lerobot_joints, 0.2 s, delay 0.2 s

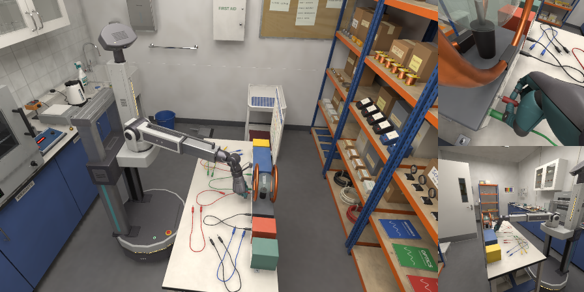R joints 22 88 194 -15 -64 87, 763 -305 31, 40 26 -88, -7 -95 -31, 0, tips 18 36 104, 20 57 102, 7 32 72, -8 29 65, -17 31 58. Torso joints 611. Base. Camera 650 -1371 1152, -4 81 -59, 100 6 1
{"j1.pos": 21.6, "j2.pos": 87.8, "j3.pos": 194.3, "j4.pos": -15.2, "j5.pos": -64.5, "j6.pos": 86.8, "grip.pos": 0, "thumb_x.pos": 18.0, "thumb_y.pos": 36.3, "thumb_z.pos": 104.2, "index_x.pos": 20.4, "index_y.pos": 56.6, "index_z.pos": 102.4, "middle_x.pos": 7.0, "middle_y.pos": 32.4, "middle_z.pos": 71.6, "ring_x.pos": -8.0, "ring_y.pos": 29.2, "ring_z.pos": 64.8, "little_x.pos": -17.1, "little_y.pos": 30.9, "little_z.pos": 57.5, "t1.pos": 610.9, "forward.pos": 0.0, "left.pos": 0.0, "turn_left.pos": 0.0}

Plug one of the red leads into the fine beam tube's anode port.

{"j1.pos": 21.2, "j2.pos": 87.7, "j3.pos": 209.8, "j4.pos": -15.2, "j5.pos": -64.4, "j6.pos": 86.7, "grip.pos": 0, "thumb_x.pos": 21.5, "thumb_y.pos": 59.7, "thumb_z.pos": 88.1, "index_x.pos": 23.9, "index_y.pos": 37.7, "index_z.pos": 88.1, "middle_x.pos": 7.0, "middle_y.pos": 32.4, "middle_z.pos": 70.6, "ring_x.pos": -7.9, "ring_y.pos": 29.3, "ring_z.pos": 62.7, "little_x.pos": -16.0, "little_y.pos": 30.9, "little_z.pos": 57.5, "t1.pos": 610.8, "forward.pos": -0.1, "left.pos": 0.0, "turn_left.pos": 0.0}
